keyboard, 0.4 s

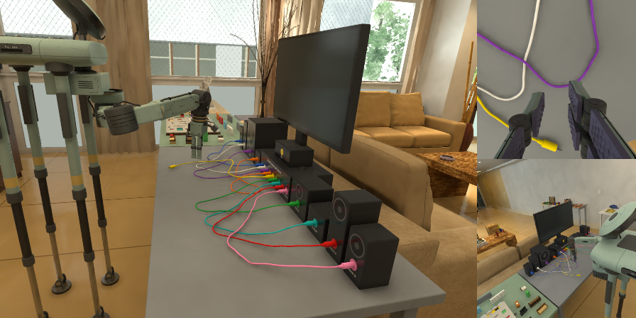R -167 396 1250, -5 100 1, -22 -1 -98, 26. Base. Camera 487, 1 32 95, 100 -4 0

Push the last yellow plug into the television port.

> a53 f3 w25 q28
